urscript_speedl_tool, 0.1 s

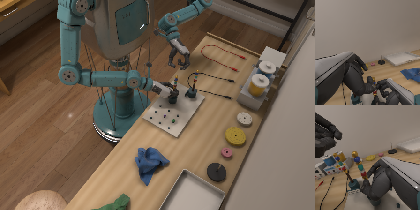R 143 1026 848, 70 50 51, 59 0 -81, 0, tips 18 34 107, 19 54 109, 7 44 63. L 138 904 863, -15 78 -61, -85 22 48, 12, tips 17 -28 106, 17 -66 108, 6 -43 74. Base. Camera 1133, 4 81 59, 100 -5 0

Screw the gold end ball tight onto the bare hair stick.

speedl(in_tool([0.000, 0.000, 0.000, 0.00, 0.00, 0.00]), a=5) # right
rq_move(255) # right
set_thumb([0.000, 0.000, 0.000]) # right
set_index([0.000, 0.000, 0.000]) # right
set_middle([0.000, 0.000, 0.000]) # right
speedl(in_tool([-0.005, 0.004, 0.003, 0.29, 0.25, -0.56]), a=5) # left
rq_move(224) # left
set_thumb([0.000, 0.000, 0.000]) # left
set_index([0.000, 0.000, 0.000]) # left
set_middle([0.000, 0.000, 0.000]) # left
set_base([0.000, 0.000, 0.00])
